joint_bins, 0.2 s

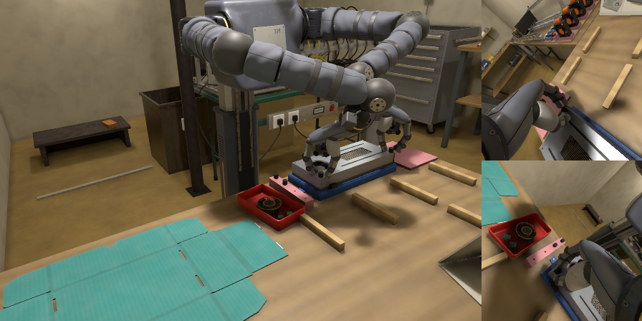R joints 89 15 -109 66 114 -106 -153, 508 -135 74, 0 0 -100, -92 -38 1, 20, tips 15 30 125, 24 64 125, 6 64 125, -10 40 66, -21 39 60. L joints 89 21 -107 102 63 -103 143, 515 119 74, 1 0 -100, -49 -87 0, 20, tips 15 -29 124, 24 -64 126, 6 -64 125, -10 -40 66, -22 -39 60. Torso joints 717. Base. Camera 1061 -686 468, -78 46 -43, 53 85 -4

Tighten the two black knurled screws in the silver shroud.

128 128 128 128 128 128 128 52 128 128 128 128 128 128 128 128 128 128 128 128 128 128 128 128 128 128 128 128 128 128 52 128 128 128 128 128 128 128 128 128 128 128 128 128 128 128 128 128 128 128
